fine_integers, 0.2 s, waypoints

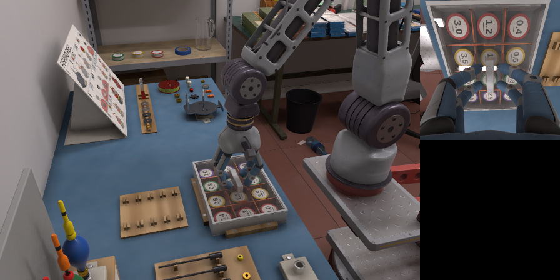R 688 25 59, 2 0 -100, 100 0 2, 28, tips 19 -21 147, 18 23 146, -18 20 147, -18 -22 147. Camera 903 634 583, -20 -82 -54, -97 24 0
68763,2495,5941,22106,22099,176,2794,1880,-2114,14678,1842,2280,14646,-1842,2018,14653,-1842,-2178,14684

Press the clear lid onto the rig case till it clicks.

68749,2498,9241,22159,22152,106,726,1880,-1014,14278,1842,580,14146,-1842,518,14153,-1842,-478,14084
